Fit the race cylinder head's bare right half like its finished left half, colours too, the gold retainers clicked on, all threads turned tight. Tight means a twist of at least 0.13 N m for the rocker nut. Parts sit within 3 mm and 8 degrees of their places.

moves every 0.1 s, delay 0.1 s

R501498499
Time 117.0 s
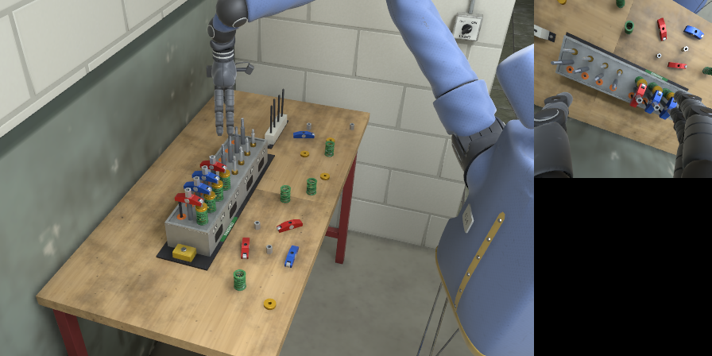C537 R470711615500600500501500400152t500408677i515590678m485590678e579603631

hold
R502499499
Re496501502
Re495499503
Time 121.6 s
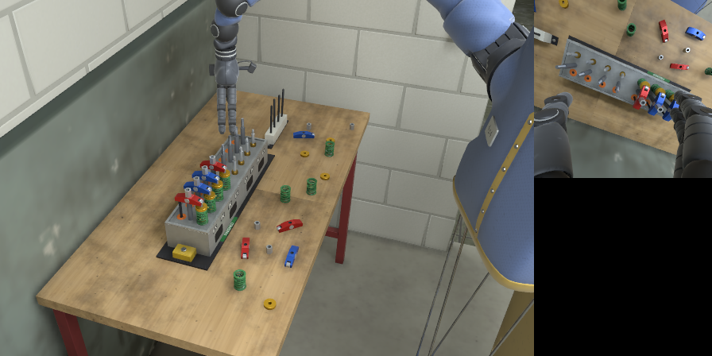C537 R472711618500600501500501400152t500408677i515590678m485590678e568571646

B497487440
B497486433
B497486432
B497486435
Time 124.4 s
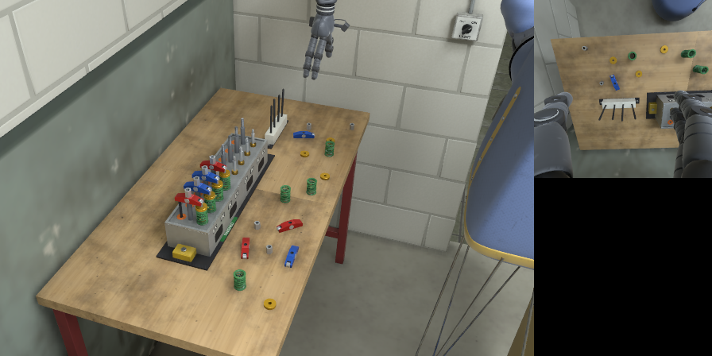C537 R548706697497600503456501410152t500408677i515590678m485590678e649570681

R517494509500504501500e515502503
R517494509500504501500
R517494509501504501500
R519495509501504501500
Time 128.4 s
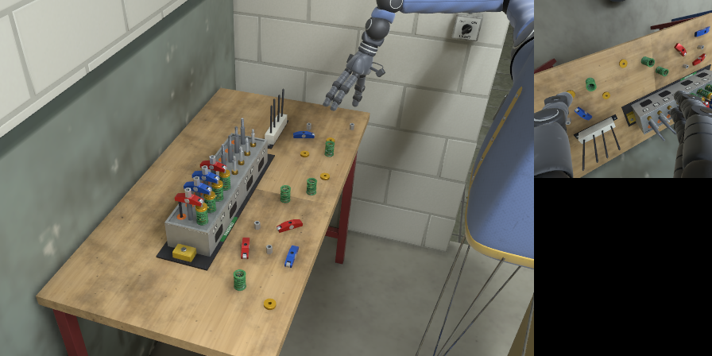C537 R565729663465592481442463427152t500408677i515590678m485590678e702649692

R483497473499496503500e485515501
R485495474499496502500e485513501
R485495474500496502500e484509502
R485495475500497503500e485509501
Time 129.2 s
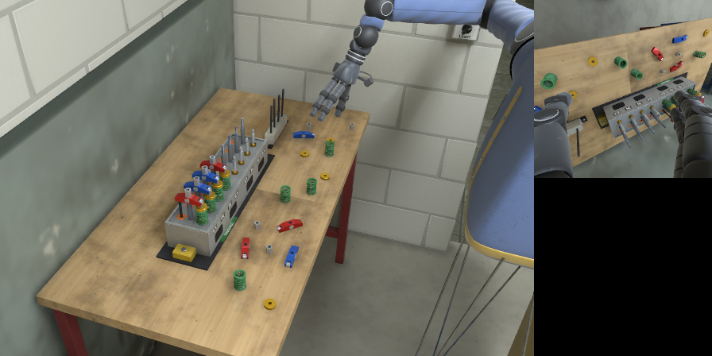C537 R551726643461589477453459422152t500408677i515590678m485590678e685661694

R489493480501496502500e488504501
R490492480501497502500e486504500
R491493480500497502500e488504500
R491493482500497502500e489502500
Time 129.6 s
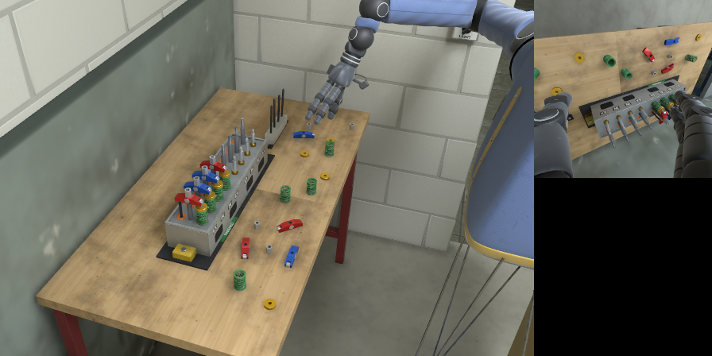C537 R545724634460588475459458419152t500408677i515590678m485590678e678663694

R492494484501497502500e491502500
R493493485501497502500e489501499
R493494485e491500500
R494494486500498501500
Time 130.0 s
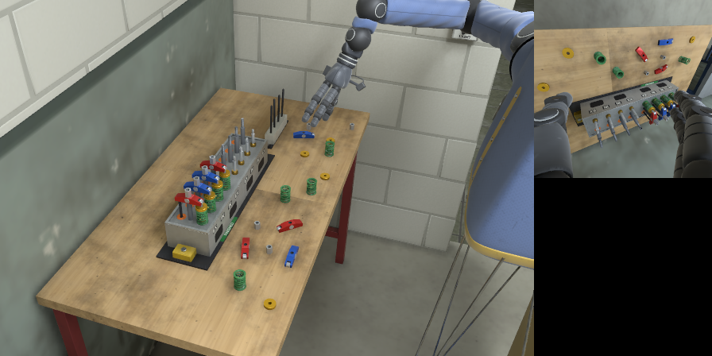C537 R541721627459587474464458417152t500408677i515590678m485590678e671665694

R495494488501497501500
R496495490501498501500
R497496491501499501500e498498501
R498496492500499501500
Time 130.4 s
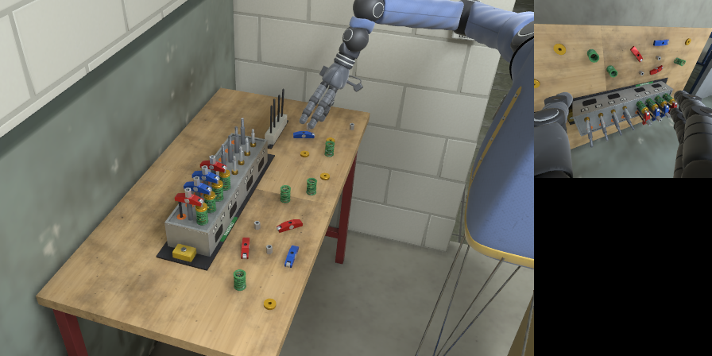C537 R538719622458587474467459415152t500408677i515590678m485590678e666666694

R498496493500499501500
R498496494
R499497496501499500500
R500498497
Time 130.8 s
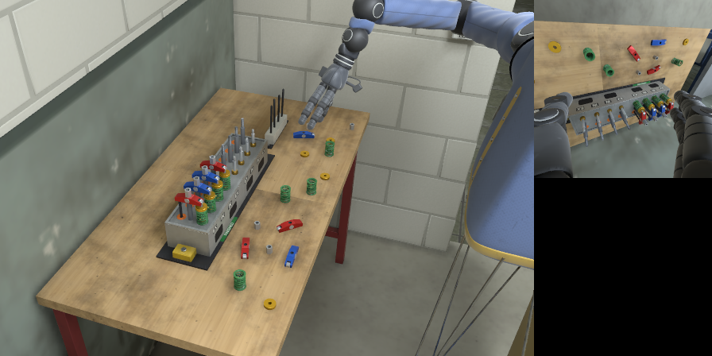C537 R537719620458587473469458415152t500408677i515590678m485590678e664665694

hold
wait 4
R501498498
hold
R501498498
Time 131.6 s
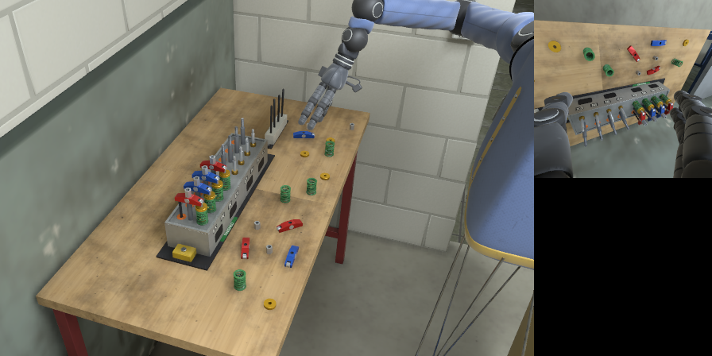C537 R537718619458587474469459414152t500408677i515590678m485590678e663665694

R501498498
R501498498
R501499498t500504500i500496500m500496500
R501505499500500499500t500512500i500488500m500488500
R502512501501500498500e503495501
R502517501503499497500t500510499i500489499m500489499e499491502
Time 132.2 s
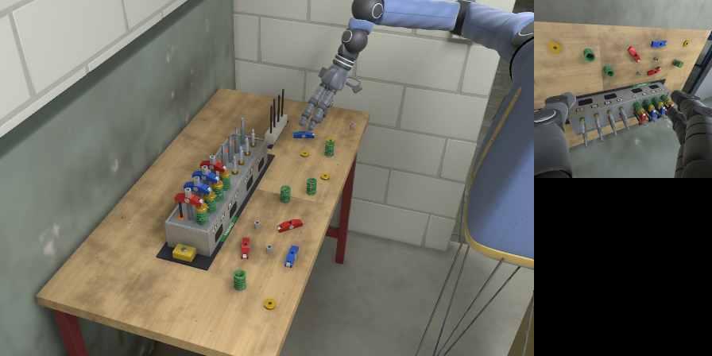C537 R537720619459587474469459414143t500416677i515582679m485582679e663666694

R502519501503499496500t500508499i500489499m500489499e496496501
R502520500503499495500t500507500i500489500m500489500e492498500
R502520500504499495500t500506500i500488500m500488500e488495500
R501520500505499494500t500506500i500487500m500487500e486494501
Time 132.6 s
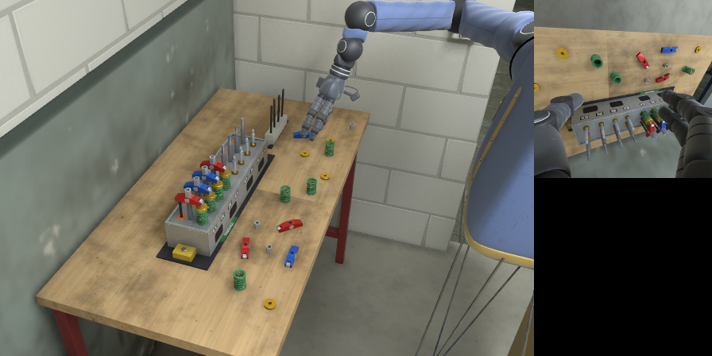C537 R538729621465591477468465412119t500426677i515569678m485569678e660664694

R502520500505499494500t500507500i500488500m500488500e484493500
R502520500505499494500t500508500i500488500m500488500e484492500
R501520500505499494500t500509500i500488500m500488500e481493499
R501520500505499493500t500509500i500488500m500488500e477493498
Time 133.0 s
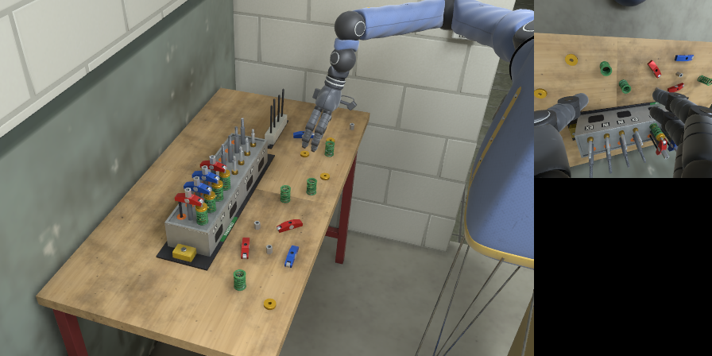C537 R539739622474595483467474409096t500435677i515554678m485554678e652661694

R501520500505499493500t500510500i500488500m500488500e477491498
R501520500505499493500t500510500i500488500m500488500e477493497
R501520500505499493500t500509500i500489500m500489500e477492497
R501520499505499494500t500511500i500495500m500495500e476491496
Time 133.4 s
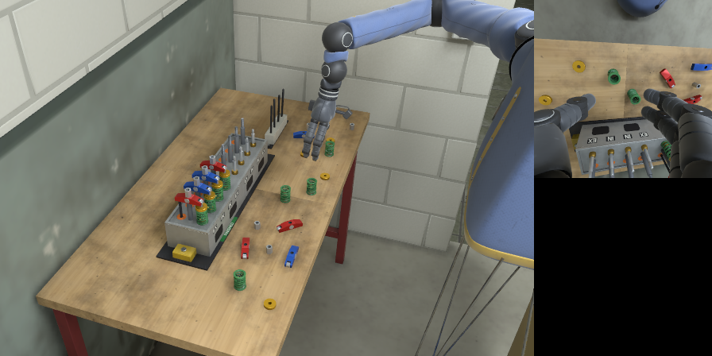C537 R539749623484598489466484407070t500447677i515539678m485539678e642657693

R501520499505499494500t500512500i500496500m500496500e477491496
R501520499504499494500t500512500e477492495
R500520499504499495500t500503500i500497500m500497500e478491495
R500520499504500495500t500513497i500488497m500488497e478490495
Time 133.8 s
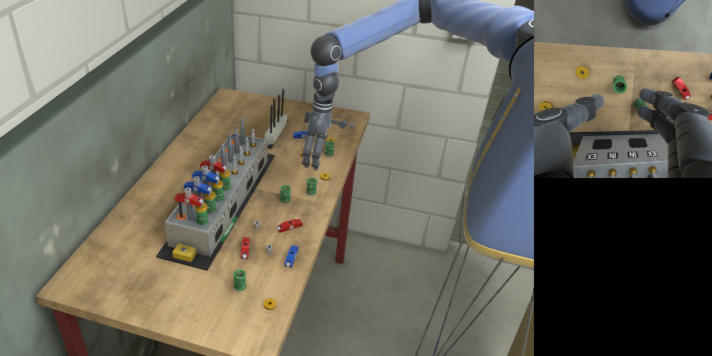C537 R539758623493600495466493406052t500460677i515534678m485535678e630653691

R501520498503500496500t500502500i500499500m500499500e479491494
R501519499503499496500t500513497i500492498m500492498e480492494
R500515499t500499501i500505501m500505501e484490495
R501508499501500499500
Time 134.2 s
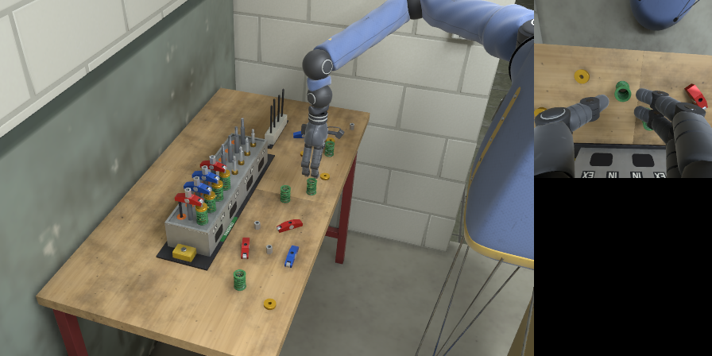C537 R539768623499600499467499406036t500469675i515528677m485528677e620649689

hold
Ri500503501m500503501
hold
R500499499t500502500i500498500m500498500
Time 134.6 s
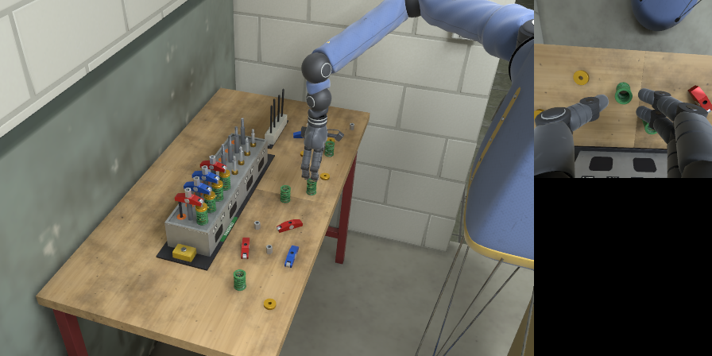C537 R540769623500600499467499406044t500466676i515533678m485533678e618647688

R499505499501500500500
R498513499
R498519499t500503500i500498500m500498500
R499520500t500499500i500501500m500501500
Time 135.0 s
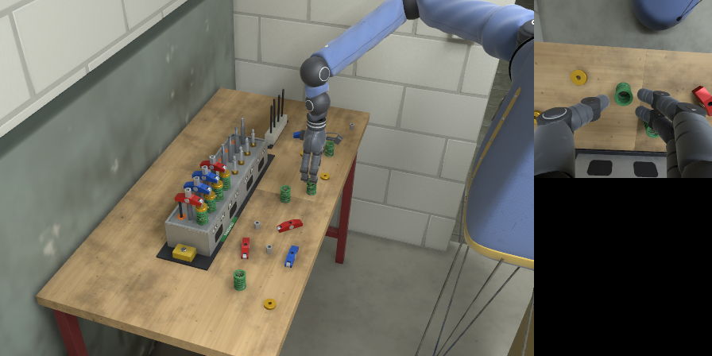C537 R539773623500600500467500406041t500467676i515531678m485531678e617649688

R500516500t500503500i500497500m500497500
R501511499t500499500i500500501m500500501
R501505498
R500500498i500501500m500501500
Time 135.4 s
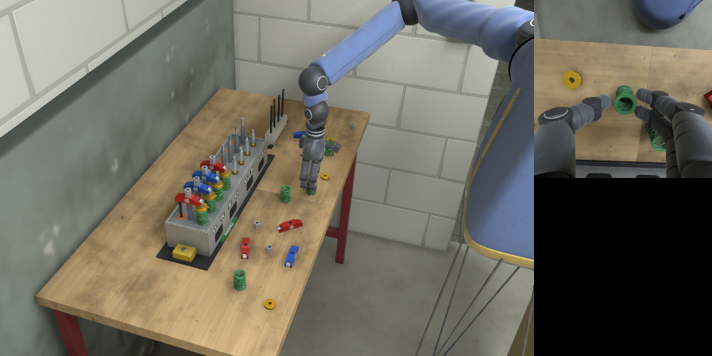C537 R539780624500600500467500406039t500469676i515530678m485530678e616653687

hold
Rt500504500i500495499m500495499
Rt500511500i500488500m500488500
Rt500511500i500488500m500488500
Ri500494500m500494500
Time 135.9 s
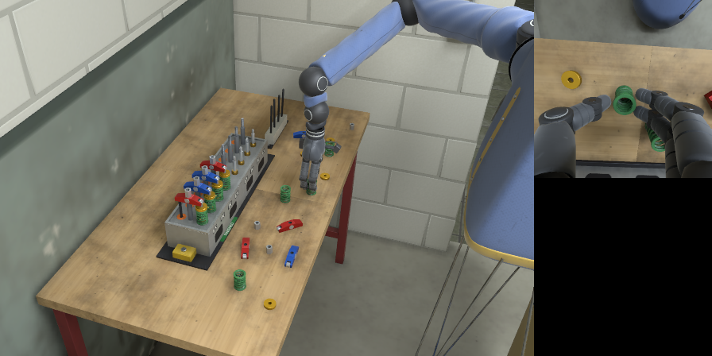C537 R539780624500600500467500406032t500472676i515526678m485526678e616654687

Rt500501499i500500499m500501499
Rt500505497i500497498m500499498
Rt500508496i500494497m500495497
Rt500507497
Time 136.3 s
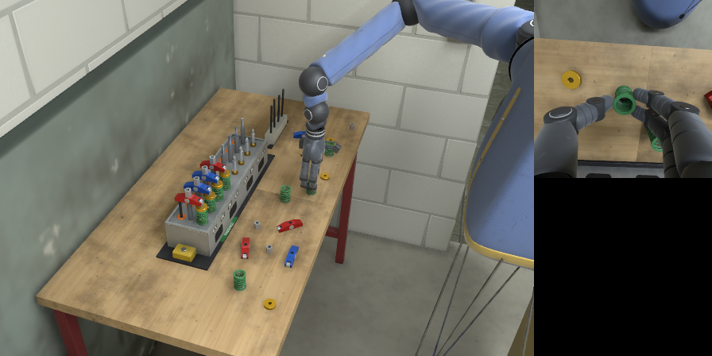C537 R539780624500600500467500406026t500475676i515524678m485523678e616654687

Rt500508497i500492497m500493498
Rt500508498i500492498
hold
R500497499
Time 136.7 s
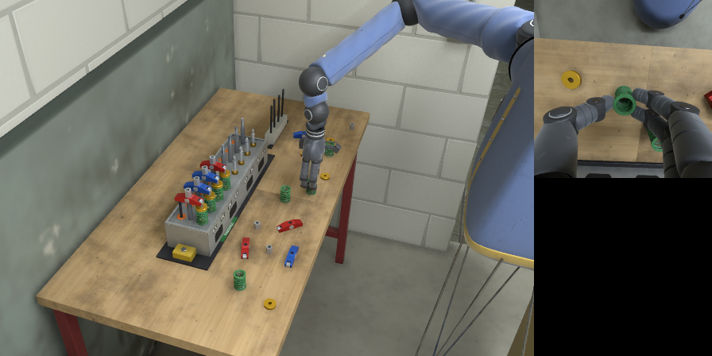C537 R539780624500600500467500406025t500475676i515523678m485522677e616654687

R500489499500498500500
R498478499500495500500
R490467498500485500500e493481499
R481461496500474499500e486475497
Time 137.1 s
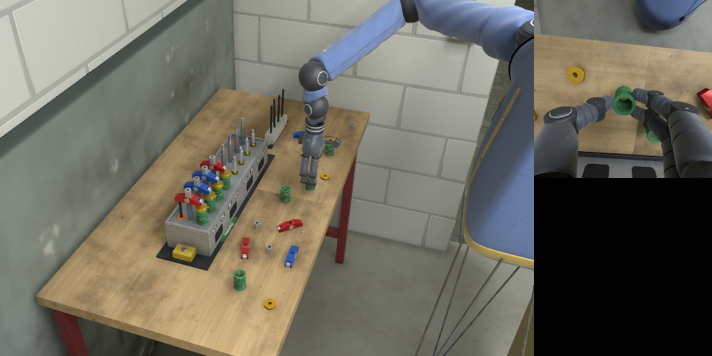C537 R537774624500600500473500404025t500475676i515523678m485522677e617652687

R470460495500464500500e478477492
R464463495500458500500e473476489
R462468495500456500500
R462472495501455500500
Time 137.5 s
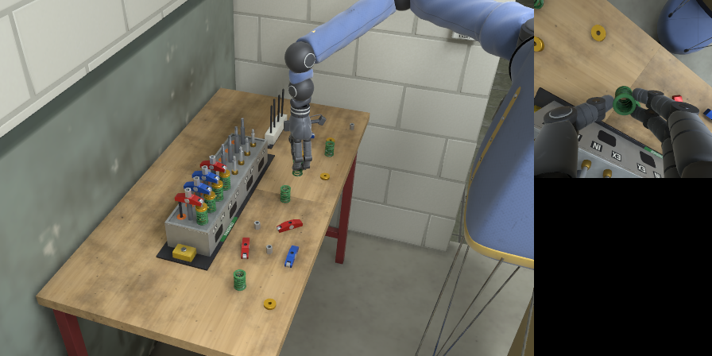C537 R524758623500600499528499404025t500475676i515523678m485522677e608640684

R462475495501454500500
R463477495500455500500e472480484
R462477495500455501500
R460477495500454501500
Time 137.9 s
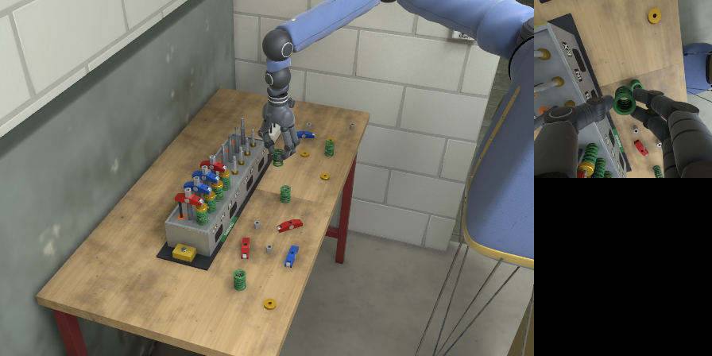C537 R509749622501600500577499436025t500475676i515523678m485522677e595632678

R460480494501456500500
R457480494501457501500e468480474
R456481493500460501500e466467468
R457482494500465500500e466470466
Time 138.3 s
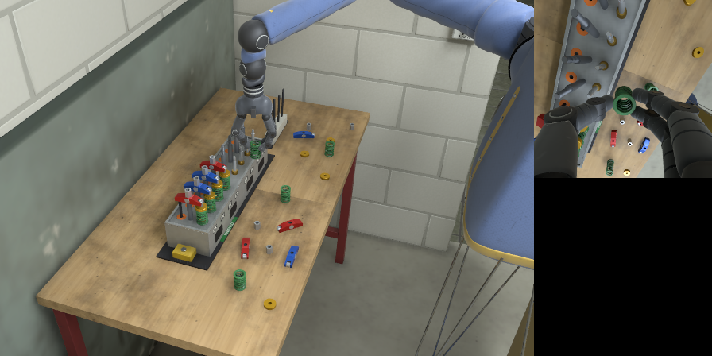C537 R488740620501600500600499506025t500475676i515523678m485522677e581623668

R465486495501475501500e473485473
R477494497501485501500e483497483
R489498499500493501500e491501491
hold
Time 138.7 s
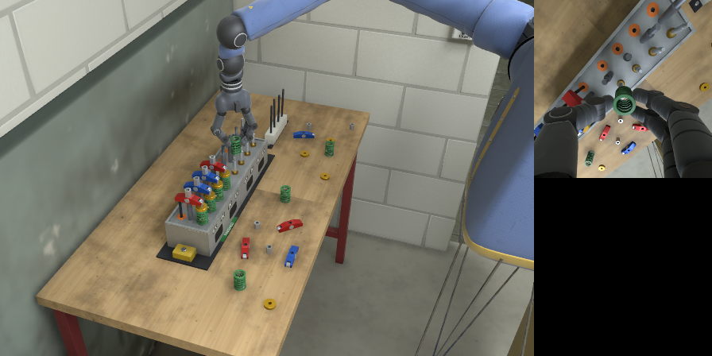C537 R475736619501600501592498538025t500475676i515523678m485522677e570614657

hold
hold
R500501496501500501500
R499504496
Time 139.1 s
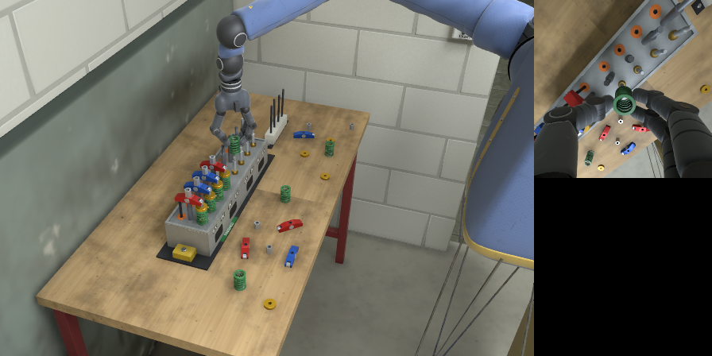C537 R474736619501600501592499538025t500475676i515523678m485522677e570613656

R499506497501500501500
R499505498
R500503498
R501501498t500509497m500495499
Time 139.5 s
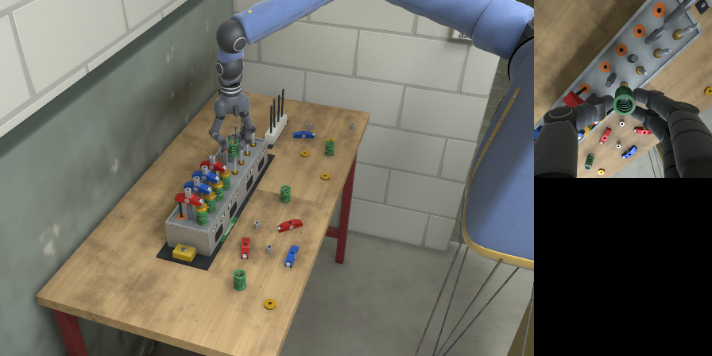C537 R474739618500600502592499539025t500475676i515523678m485522677e569615656

R501502498
R501505498
R501510499
R500515499
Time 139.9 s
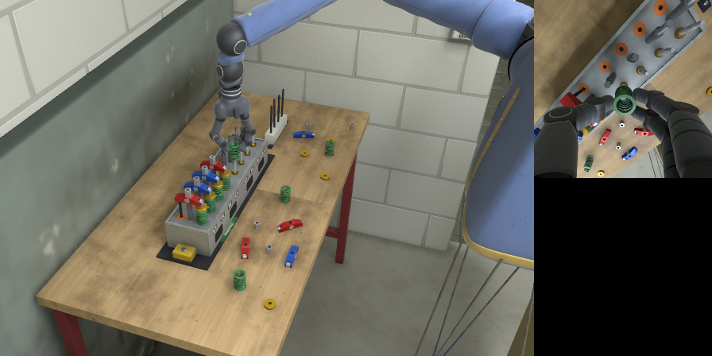C537 R474741618500600502592500539025t500476676i515523678m485523678e569616656

R500518499
R501518498
R501517498
R501515499
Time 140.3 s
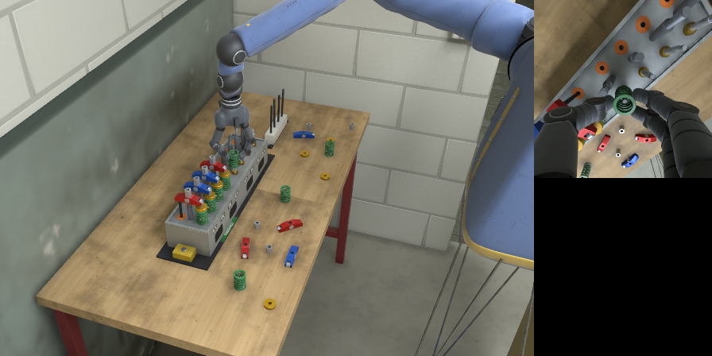C537 R474750618500600502592499539025t500476676i515523678m485523678e567621655

R501512499
R501508499
R501505499
R501504499
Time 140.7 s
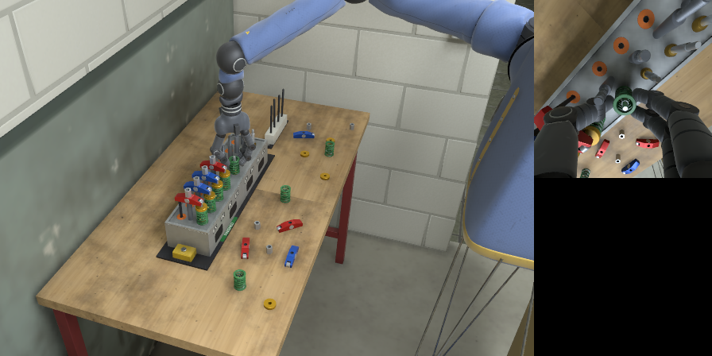C537 R474755618500600502592499539025t500476676i515523678m485523678e566625655

hold
hold
hold
R501499498t500504499i500496499m500497500
Rt500499500i500499500m500499500
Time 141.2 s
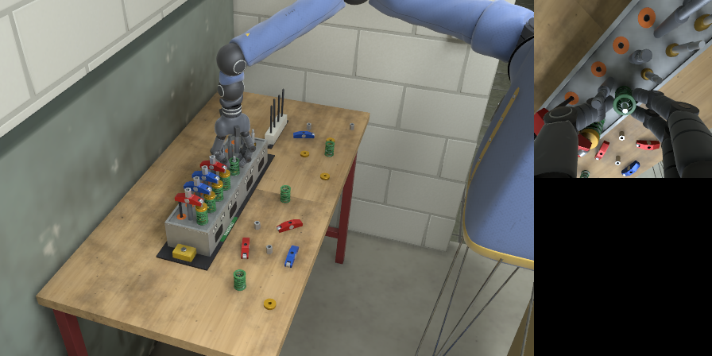C537 R474756618500600502592500539025t500476676i515523678m485523678e566626655

Rt500498500i500501500m500501500
Rt500498500i500503500m500503500
Rt500498500
hold
Ri500502500m500502500
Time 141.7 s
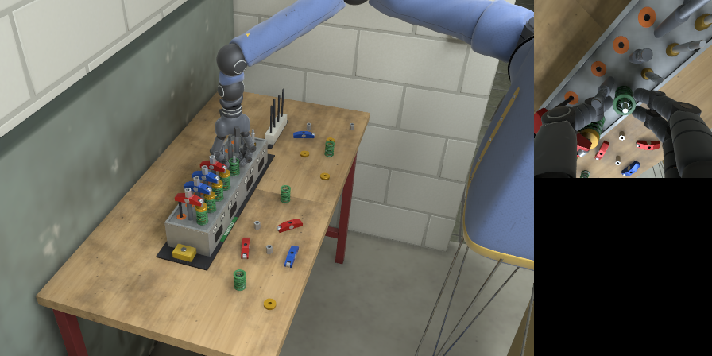C537 R474756618500600502592500539031t500472676i515526678m485526678e566626655

hold
R501493499
R500484499m500501500
R505475498t500496500i500503500m500504500
R515469497
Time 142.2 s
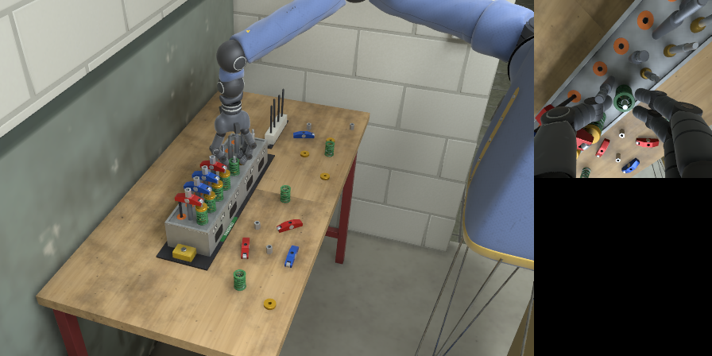C537 R474752618499600502592500539033t500472676i515528678m485527678e567624655

R529474495500501500500e517485515
R542489493500502500500e522493520
R549504492499502499500e524503522
R550514492499502499500e524511522
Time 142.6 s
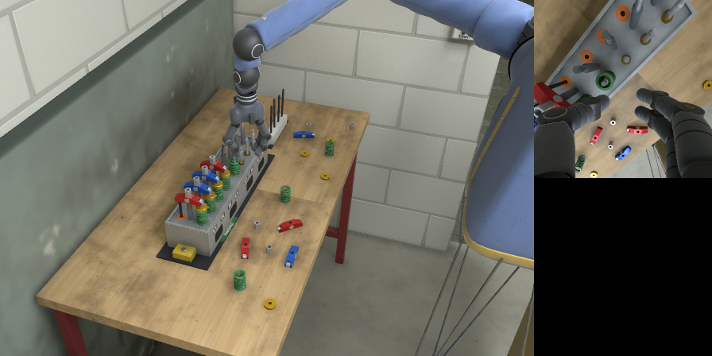C537 R488745616499600502593500537040t500468676i515530678m485531678e575618662

R546519493499502499500e522513519
R544524493499503499500e520515517
R539530493
R532533494499502499500
